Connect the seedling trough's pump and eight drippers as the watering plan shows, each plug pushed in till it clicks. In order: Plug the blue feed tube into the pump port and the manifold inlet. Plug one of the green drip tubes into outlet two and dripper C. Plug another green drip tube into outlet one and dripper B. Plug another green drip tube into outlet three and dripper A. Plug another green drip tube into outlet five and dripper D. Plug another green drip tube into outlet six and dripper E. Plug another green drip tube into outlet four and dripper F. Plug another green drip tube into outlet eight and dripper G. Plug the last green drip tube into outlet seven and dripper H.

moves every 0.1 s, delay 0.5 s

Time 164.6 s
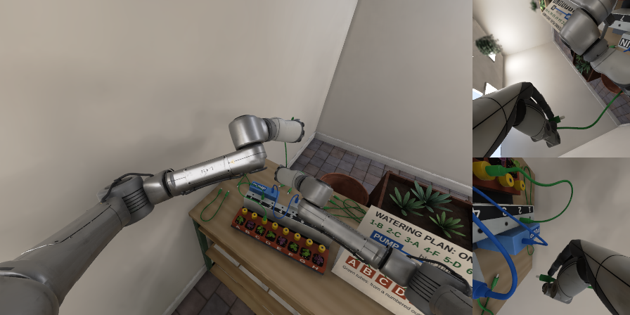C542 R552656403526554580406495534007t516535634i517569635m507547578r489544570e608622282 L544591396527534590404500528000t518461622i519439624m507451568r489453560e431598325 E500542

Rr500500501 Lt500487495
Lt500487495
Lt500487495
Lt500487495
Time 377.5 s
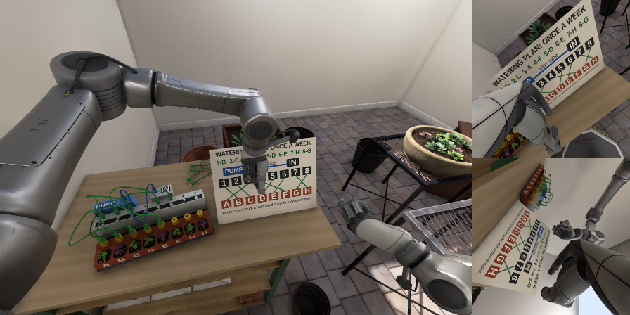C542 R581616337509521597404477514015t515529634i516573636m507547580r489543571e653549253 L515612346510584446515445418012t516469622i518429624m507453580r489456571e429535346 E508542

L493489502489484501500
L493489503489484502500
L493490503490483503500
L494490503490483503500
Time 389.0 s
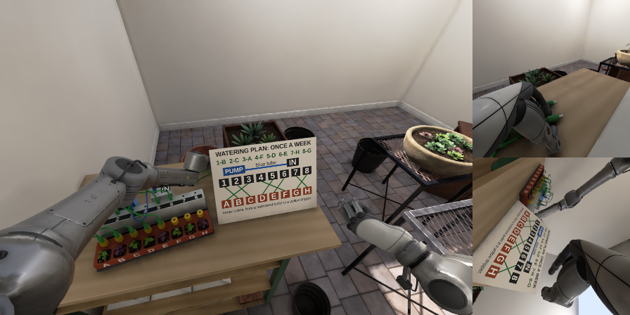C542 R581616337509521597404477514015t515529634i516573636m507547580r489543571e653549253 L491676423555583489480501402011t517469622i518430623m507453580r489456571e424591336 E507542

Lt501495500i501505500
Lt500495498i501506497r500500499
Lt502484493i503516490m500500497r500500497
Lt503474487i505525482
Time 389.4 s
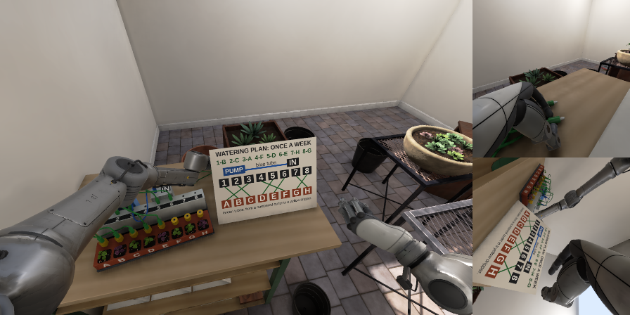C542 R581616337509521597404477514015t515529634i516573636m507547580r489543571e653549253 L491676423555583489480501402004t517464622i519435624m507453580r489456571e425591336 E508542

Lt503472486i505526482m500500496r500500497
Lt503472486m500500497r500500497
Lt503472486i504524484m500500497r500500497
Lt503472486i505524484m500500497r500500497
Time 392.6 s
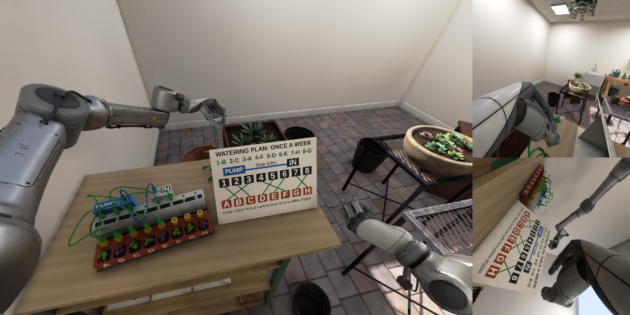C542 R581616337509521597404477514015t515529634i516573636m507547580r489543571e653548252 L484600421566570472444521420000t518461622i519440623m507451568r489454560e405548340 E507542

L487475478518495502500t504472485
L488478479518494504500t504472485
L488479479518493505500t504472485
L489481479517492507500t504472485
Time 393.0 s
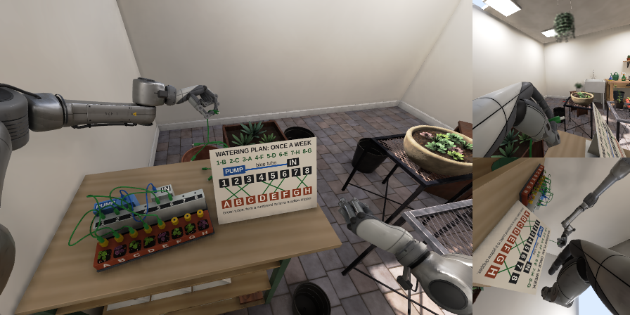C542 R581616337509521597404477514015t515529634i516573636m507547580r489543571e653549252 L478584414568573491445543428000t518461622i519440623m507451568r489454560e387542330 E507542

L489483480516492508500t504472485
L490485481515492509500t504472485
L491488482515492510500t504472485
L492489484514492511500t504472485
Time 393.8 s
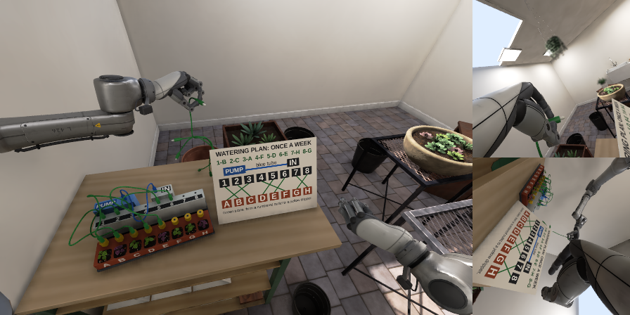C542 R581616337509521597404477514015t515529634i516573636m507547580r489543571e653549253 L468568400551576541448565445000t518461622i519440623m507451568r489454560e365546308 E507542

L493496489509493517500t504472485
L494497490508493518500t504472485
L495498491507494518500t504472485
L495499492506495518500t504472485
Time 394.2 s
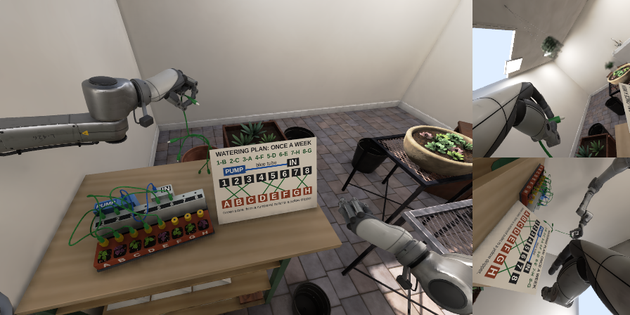C542 R581616337509521597404477514015t515529634i516573636m507547580r489543571e653549253 L464564395531573560442565451000t518461622i519440623m507451568r489454560e361543303 E507542

L495500494505495519500t504472485
L495501495504495520500t504472485
L496502496502496520500t504472485
L497503497501497520500t504472485e512487513
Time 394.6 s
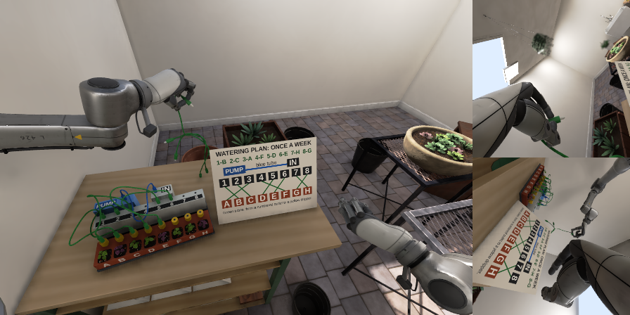C542 R581616338509521597404477514015t515529634i516573636m507547580r489543571e653549253 L460563392508570571433557452000t518461622i519440623m507451568r489454560e361536302 E508542

L498503499501498520500t504472485
L498503500500499519500t504472485
L498503500499499517500t503472485i505524484
L498502500499499514500t503472485
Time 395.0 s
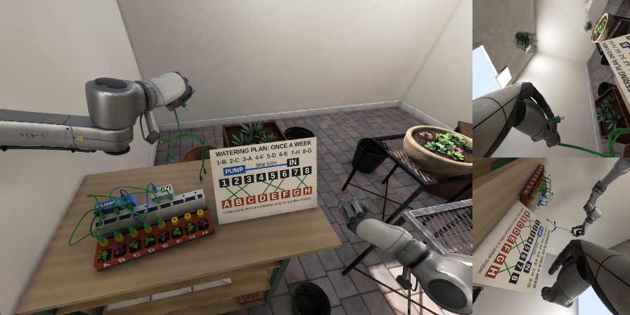C542 R581616338509521597404477514015t515529634i516573636m507547580r489543571e653549253 L457564390485563576423540451000t518461622i519440623m507451568r489454560e364531305 E508542

L499502500499500511500t503472485
L499501500499500510500t504472485
L498500500499500509500t504472485
L499500500499500506500t504472485
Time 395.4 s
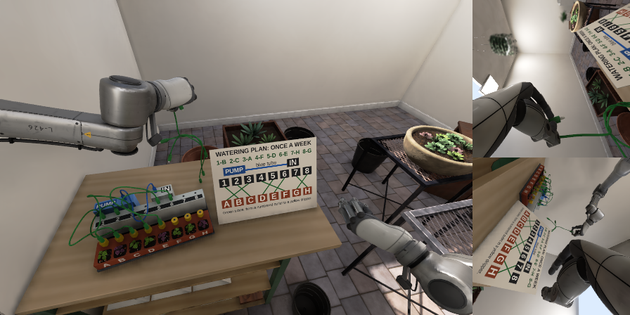C542 R581616337509521597404477514015t515529634i516573636m507547580r489543571e653549253 L455565390467556575416518449000t518461622i519440623m507451568r489454560e368527309 E507542

Lt504472485
Lt504472485
Lt504472485
Lt504472484
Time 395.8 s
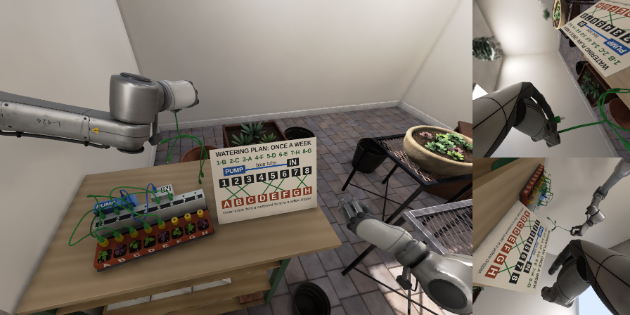C542 R581616337509521597404477514015t515529634i516573636m507547580r489543571e653549253 L455566391457551575414503449000t518460622i520440623m507451568r489454560e372525313 E508542

Lt504472484
Lt504472484
Lt504472484
Lt504472485
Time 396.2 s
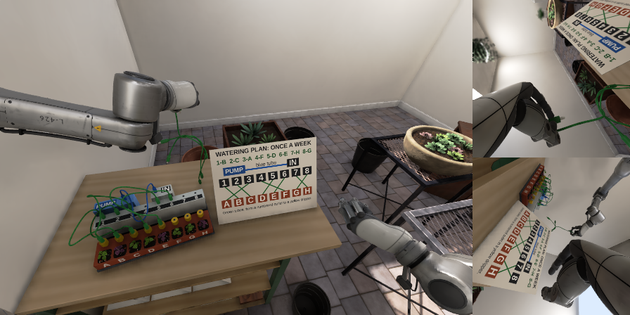C542 R581616337509521597404477514015t515529634i516573636m507547580r489543571e653549253 L455566391456550574414500449000t518460622i520440623m507451568r489454560e373524314 E507542

Lt504472485
Lt504472484
Lt504472484
Lt504472484
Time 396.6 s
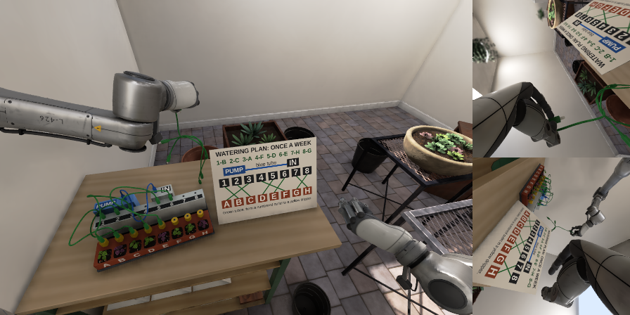C542 R581616337509521597404477514015t515529634i516573636m507547580r489543571e653549253 L455566391456550574414500449000t518460622i520439623m507451568r489454560e373524314 E507542

Lt504472484
Lt504472484
Lt504472484
L500499499t504472484
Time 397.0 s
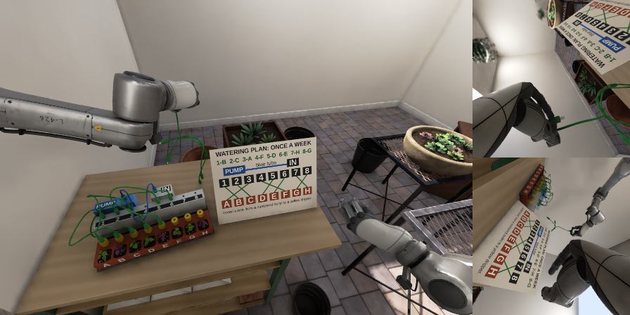C542 R581616337509521597404477514015t515529634i516573636m507547580r489543571e653549253 L455566391456550574414500449000t518460622i520439623m507451568r489454560e373524314 E507542

L501499499t504472484
L502499500t504472484 B500500502
L504499500500501500500t504472484 B499500504
L505499501t504472484 B499500505
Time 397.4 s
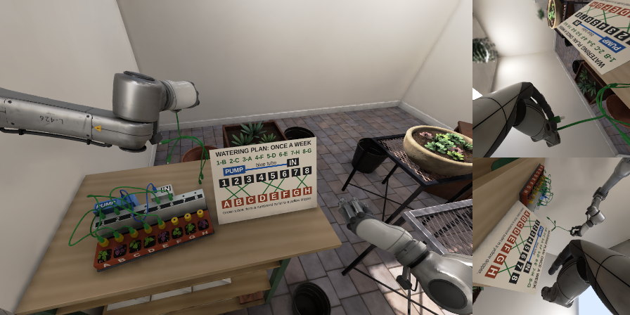C542 R581616337509521597404477514015t515529634i516573636m507547580r489543571e653549253 L455566391456550574414500449000t518460622i520439623m507451568r489454560e373524314 E507542

L506499501500502500500t504472484 B499500505
L507499501t504472484 B499500507
L508499502500502500500t504472484e507498506 B499499508
L509499503t504472484e509498508 B499499509
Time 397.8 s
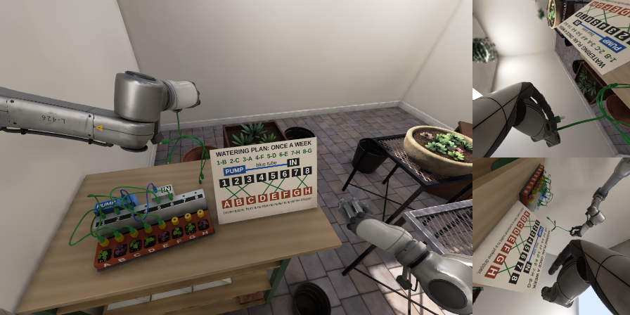C542 R581616337509521597404477514015t515529634i516573636m507547580r489543571e653549253 L455566391456550574414500449000t518460622i520439623m507451568r489454560e373524315 E507542

L511499503501502500500t504472484e510500509 B498500510
L513499503501502500500t504472484 B498500511
L512499503500503499500t504472484 B498499512
L514499503500503499500t504472484 B498499514
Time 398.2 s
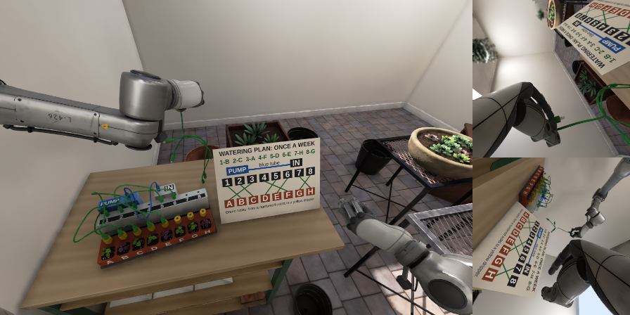C542 R581616337509521597404477514015t515529634i516573636m507547580r489543571e653549252 L458566392457550575413499451000t518460622i520439623m507451568r489454560e375524317 E507542

L516499503500503500500t504472484 B498500515
L517498504500503500500t504472484i505524485 B498500515
L518499504500504500500t504472484 B498499516
L519499504500504500500t504472484 B497499517
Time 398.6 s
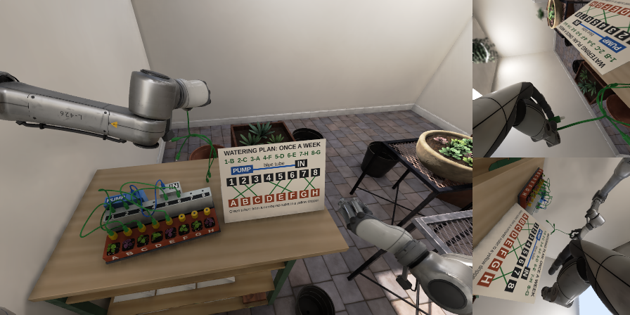C542 R581616337509521597404477514015t515529634i516573636m507547580r489543571e653549252 L463566394459550576412500453000t518460622i520439623m507451568r489454560e378523320 E507542

L521499504501504500500t504472484 B497499518
L522499504501504500500t504472484 B497499519
L522499503500504500500t504472484e518500512 B497499520
L523499504500504499500t504472484e518498511 B497500520
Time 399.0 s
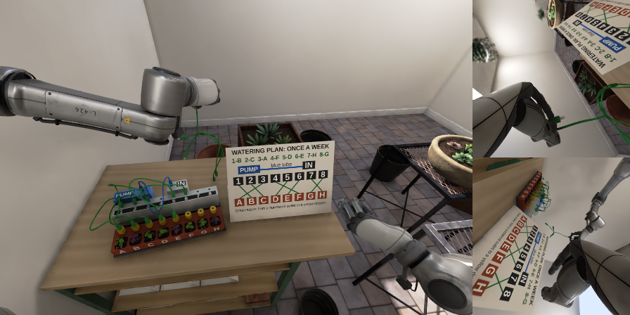C542 R581617337509521597404477514015t515529634i516573636m507547580r489543571e653549252 L470566396463550578410500457000t518460622i519439623m507451568r489454560e383524324 E507542

L524499503500504499500t504472484 B497500521
L524499503500505500500t504472484 B497499522
L525499503500505500500t504472484 B496499523
L527498503501505500500t504472484 B496499523
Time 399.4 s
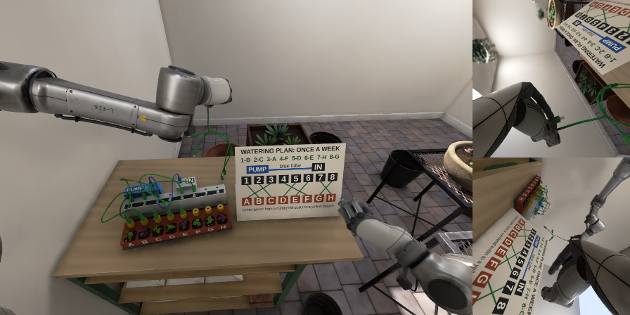C542 R581616337509521597404477514015t515529634i516573636m507547580r489543571e653549252 L480566399467550580407500462000t518460622i519439623m507451568r489454560e389525329 E507542

L527498502501505500500t504472484 B496499523
L527499501500505500500t504472484 B497499524
L528499501500505499500t504472484 B497499525
L529499501500505499500t504472484e522502510 B496499525
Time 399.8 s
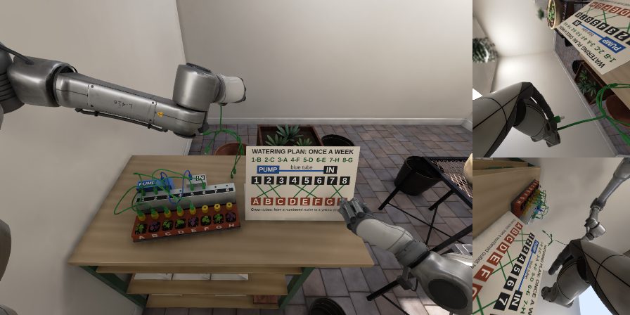C542 R581616337509521597404477514015t515529634i516573636m507547580r489543571e653549252 L490566401472550582405499468000t518460622i519439623m507451568r489454560e396524333 E508542

L529499501500505499500t504472484e523500509 B496499525
L530498499501506500500t504472484 B496499526
L530498498501506500500t504472484 B496499526
L530499499500506500500t504472484 B496499526
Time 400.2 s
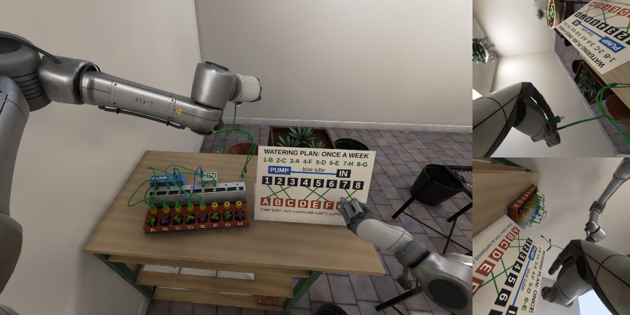C542 R581616337509521597404477514015t515529634i516573636m507547580r489543571e653549252 L502566402477550583403499474000t518460622i519439623m507451568r489454560e404525338 E507542

L530499498500505499500t504472484 B496499526
L530499498500505499500t504472484 B496499527
L530499497500506500500t504472484e524501505 B496499527
L530498496500506500500t504472484e525498504 B496499527
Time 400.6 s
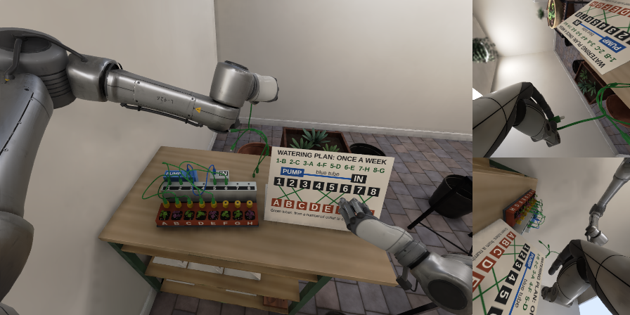C542 R581617337509521597404477514015t515529634i516573636m507547580r489543571e653549251 L515566403483550585402499481000t518460622i519439623m507451568r489454560e413525341 E508542

L530498495501506500500t504472484 B496499526
L530498495501505499500t504472484 B496499526
L530499494500505499500t504472484 B496499526
L529499494500505500500t504472484 B496499526
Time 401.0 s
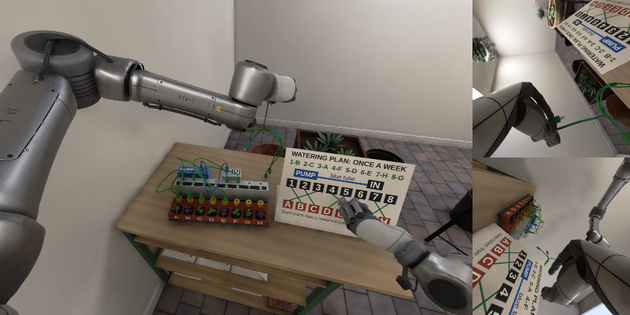C542 R581617337509521597404477514015t515529634i516573636m507547580r489543571e653549251 L529566403490551586401500488000t518460622i519439623m507451568r489454560e423527344 E507542

L529499493500506500500t504472483 B496499526
L529499493500506499500t504472483 B496499526
L528498492500505499500t504472483 B496499525
L527498492501505500500t504472484e524499499 B496499525
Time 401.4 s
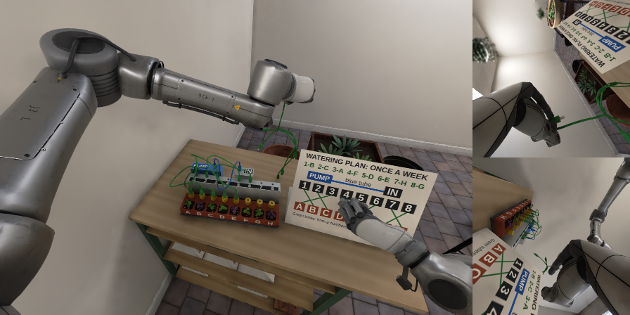C542 R581616337509521597404477514015t515529634i516573636m507547580r489543571e653549251 L542566402496550586400500496000t518460622i519439623m507451568r489454560e432526345 E508542

L527498492501505500500t504472484 B496499524
L526499491500505500500t504472483 B496499524
L525499490500505499500t504472483 B497499523
L524498491500505499500t504472483 B497499523
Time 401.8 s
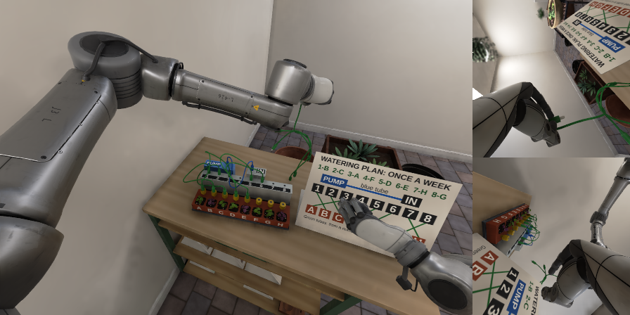C542 R581616337509521597404477514015t515529634i516573636m507547580r489543571e653549251 L555566399503551586400500503000t518460622i519439623m507451568r489454560e442528346 E507542

L523499492500505500500t504472483 B497499522
L523499491500505500500t504472483 B496499522
L522499489500504500500t504472483 B497499521
L521498489501504499500t504472483 B497499520
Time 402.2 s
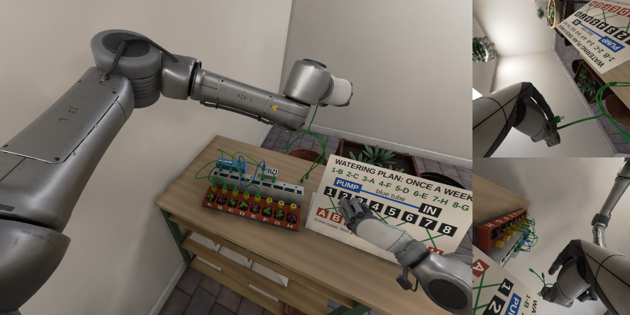C542 R581616337509521597404477514015t515529634i516573636m507547580r489543571e652549251 L567566397508550586401499510000t518460622i519439623m507451568r489454560e451527346 E508542

L520498490501504499500t504472483 B497499519
L518499492500504500500t504472483 B497499518
L518498490500504500500t504472483 B497500517
L517498490500503499500t504472483e518499495 B498500517
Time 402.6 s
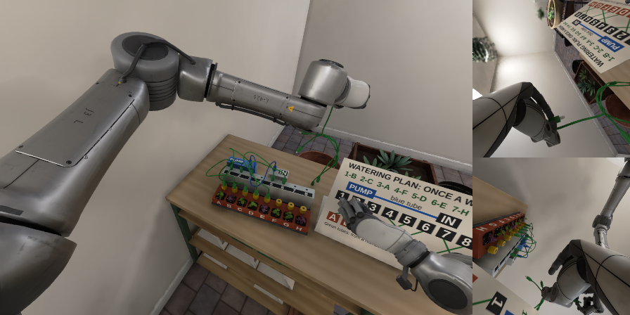C542 R581616337509521597404477514015t515529634i516573636m507547580r489543571e652549251 L577566393514551585401500517000t518460622i519439623m507451568r489454560e459528344 E508542

L515499491500503499500t504472483e517499495 B498499516
L514498492500503500500t504472483e516500495 B498499515
L514500492500503500500t504472484 B497500514
L513498491501503500500t504472484 B498500513
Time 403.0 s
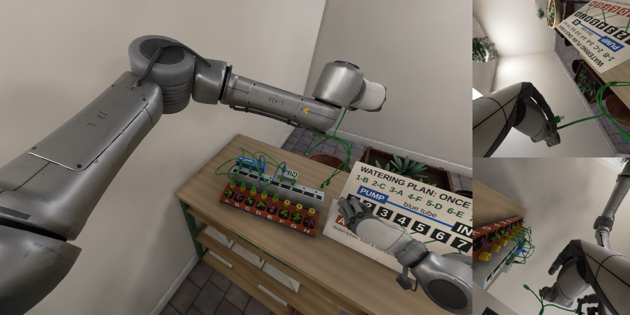C542 R581616337509521597404477514015t515529634i516573636m507547580r489543571e652549252 L586566390519550584402500522000t518460622i519439623m507451568r489454560e466529343 E508542

L510498492t504472483 B498499512
L509498494500502500500t504472483 B499499510
L509499494t504472483 B499500509
L508499494500502499500t504472483 B499500508
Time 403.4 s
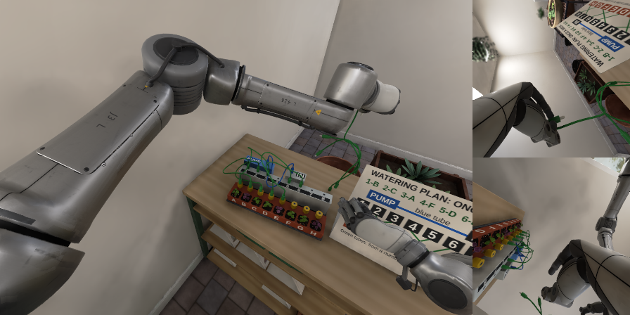C542 R581616337509521597404477514015t515529634i516573636m507547580r489543571e652549252 L594566387522551583403500526000t518460622i519439623m507451568r489454560e471528341 E508542

L505499495t504472483 B498500508
L504499495500502500500t504472483 B499500507
L503498495t504472483 B499500505
L503498496t504472483 B499500504
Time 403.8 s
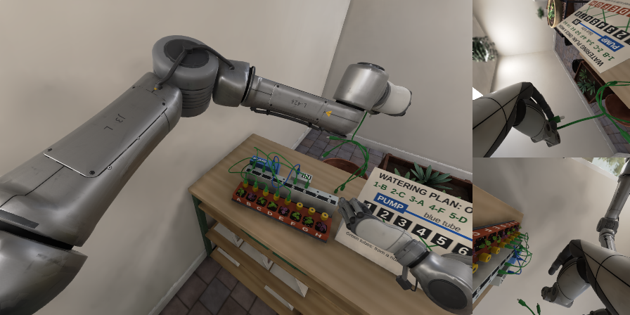C542 R581616337509521597404477514015t515529634i516573636m507547580r489543571e652549252 L599566384525550583404500529000t518460622i519439623m507451568r489454560e476528340 E508542

Lt504472483
L500499497t504472483
Lt504472483
Lt504472483
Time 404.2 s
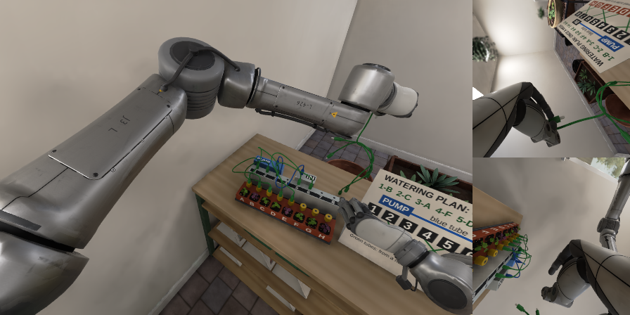C542 R580616337509521597404477514015t515529634i516573636m507547580r489543571e652549253 L602566383527550582405500532000t518460622i519439623m507451568r489454560e478529339 E508542

L498498499t504472483i505524486
Lt503472483
Lt503472483
Lt504472483
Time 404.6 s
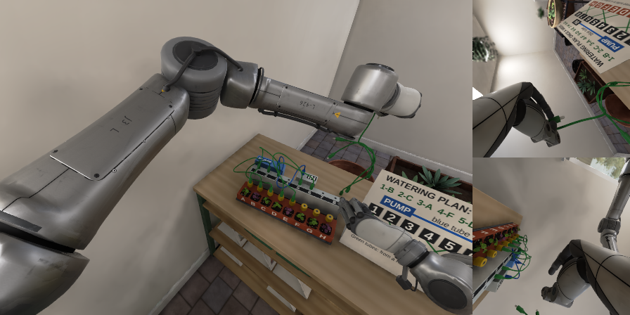C542 R580616337509521597404477514015t515529634i516573636m507547580r489543571e652549253 L603566382527551582405500532000t518460622i519439623m507451568r489454560e479529338 E507542

Lt504472483i505524485
Lt504472483
Lt504472483
Lt504472483
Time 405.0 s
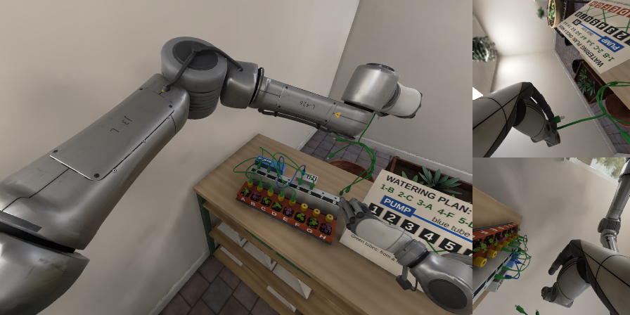C542 R580616337509521597404477514015t515529634i516573636m507547580r489543571e652549253 L603566382527551582405500532000t518460622i519439623m507451568r489454560e479529338 E507542

Lt504472483 E499500
Lt504472483 E485500
Lt504472483 E458500
Lt504472483 E427500
Lt504472483 E407500
Lt504472483 E410500
Lt504472483 E435500
Lt504472483
Lt504472483
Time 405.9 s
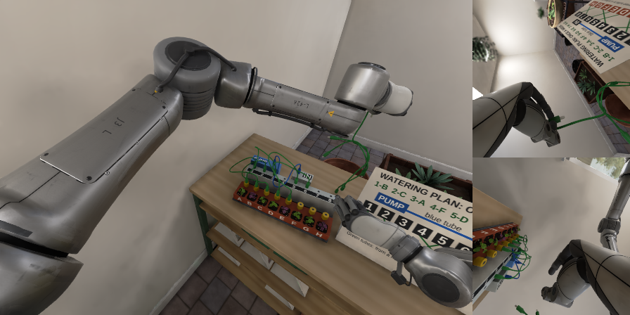C542 R575616341504521598403477509015t515529634i516573636m507547580r489543571e651549261 L595566387523551583404500527000t518460622i519439623m507451568r489454560e474529337 E505542

Lt504472483
Lt504472483
Lt504472483
Lt504472483
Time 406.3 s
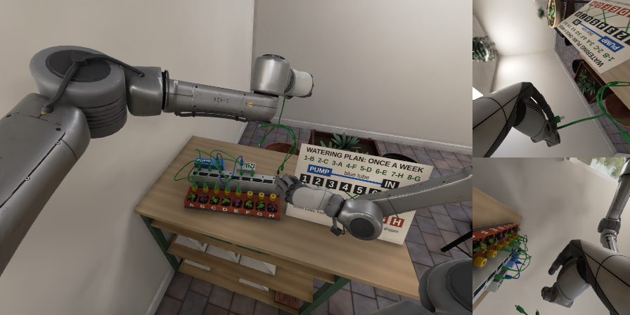C542 R533616361470521593406477474015t515529634i516573636m507547580r489543571e632549312 L536566411492551586400500491000t518460622i519439623m507451568r489454560e440529322 E484542

Lt504472483
L501494504t504472483
L503490512t504472483
L505488518t504472483
L505488520t504472483
L503489521t504472483
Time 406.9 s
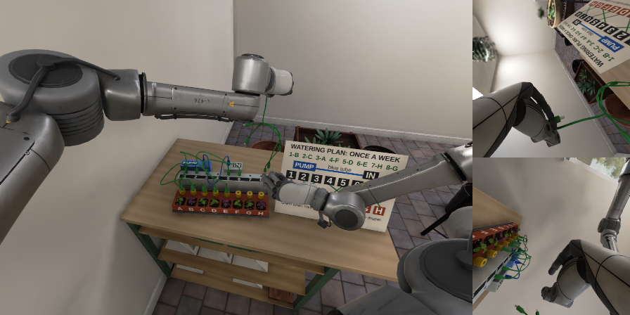C542 R527616363465521591407477470015t515529634i516573636m507547580r489543571e628549319 L527566413488551585401500486000t518460622i519439623m507451568r489454560e435529318 E481542

L502491521t504472483
L500496520t504472483
L498501517t504472483
L494508510t504472483
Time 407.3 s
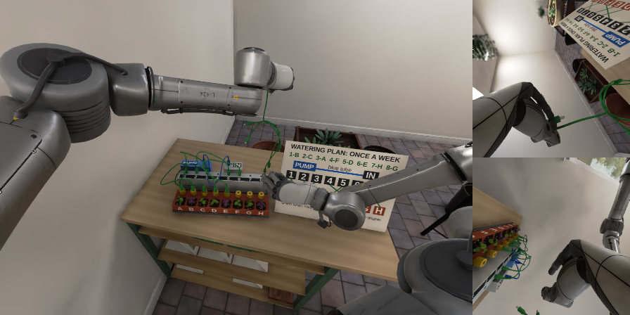C542 R527616363465521591407477470015t515529634i516573636m507547580r489543571e628549319 L528564418488551585401500486000t518460622i519439623m507451568r489454560e440527318 E481542

L490516504t504472483i505524486
L484519500t504472483
L480516500t503472483
L477511500t503472483
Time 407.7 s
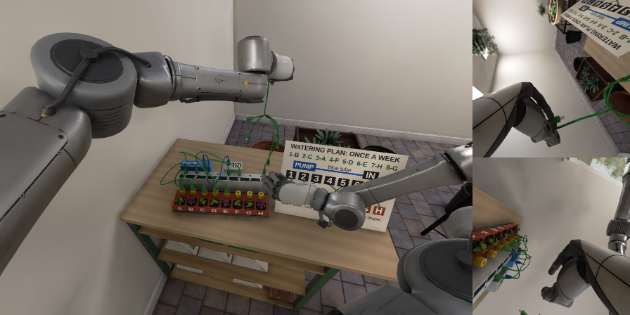C542 R527616363465521591407477470015t515529634i516573636m507547580r489543571e628549319 L529561428488551585401500486000t518460622i519439623m507451568r489454560e451524317 E481542

L476508499t503472483
L475506499t503472483
L475505499t503472483
L474505499t503472483
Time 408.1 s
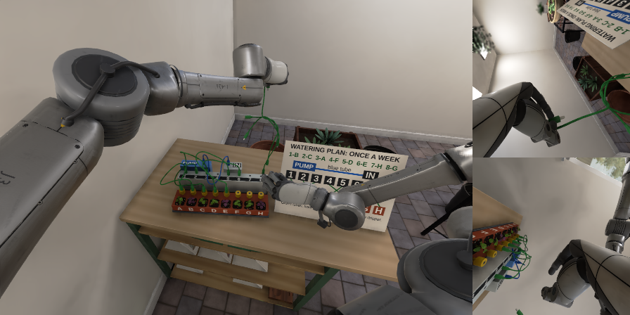C542 R526616363465521591407477470015t515529634i516573636m507547580r489543571e628549319 L526567431488551585401500486000t518460622i519439623m507451568r489454560e451529318 E481542

L473504499t503472483
L474505499t503472483
L474506499t503472483
L476508499t503472483
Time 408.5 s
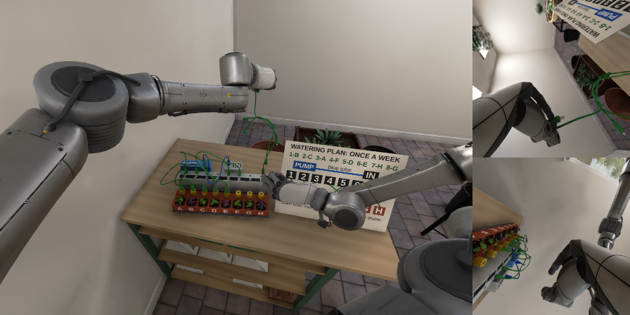C542 R527616363465521591407477470015t515529634i516573636m507547580r489543571e628549319 L517571432488550586401500486000t518460622i519439623m507451568r489454560e442533319 E481542

L477511499t503472483
L478513499t503472483
L479515499t503472483
L480515500t503472483
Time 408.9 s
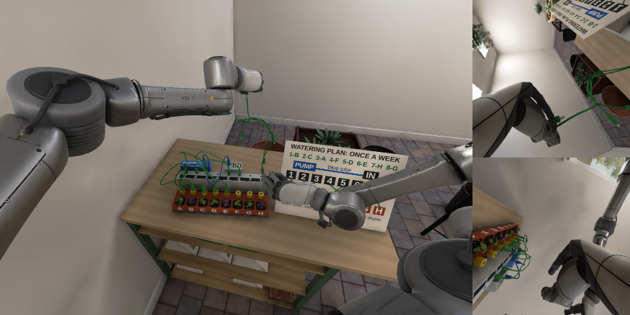C542 R527616363465521591407477470015t515529634i516573636m507547580r489543571e628549319 L507573433488550586401500486000t518460622i519439623m507451568r489454560e433534319 E481542

L481517499t503472483
L482518499t503472483
L483519499t503472483
L484519499t503472483
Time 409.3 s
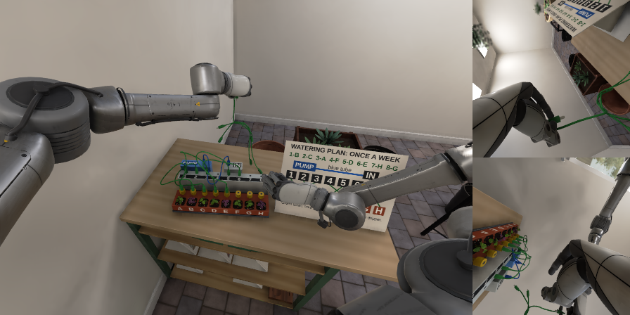C542 R527616363465521591407477470015t515529634i516573636m507547580r489543571e628549319 L497578433488550586401500486000t518460622i519439623m507451568r489454560e425538319 E481542

L485519499t503472483
L486520498t503472483
L487521498t503472483
L488522498t503472483
